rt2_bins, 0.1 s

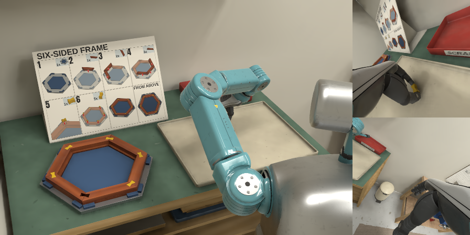R 371 -333 300, 0 0 -100, 100 0 0, 96, tips 15 -12 123, 21 106 124, 4 106 125. L 603 235 23, 0 0 -100, -6 -100 0, 12, tips 15 -27 124, 15 -66 125, 6 -43 74. Base. Camera -648 448 891, 83 -4 -56, -3 -100 3

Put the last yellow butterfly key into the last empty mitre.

0 128 128 128 128 128 128 0 128 128 128 128 128 128 128 128 128 128 128 128 128 128 128 255 128 127 128 128 128 128 128 128 128 128 128 128
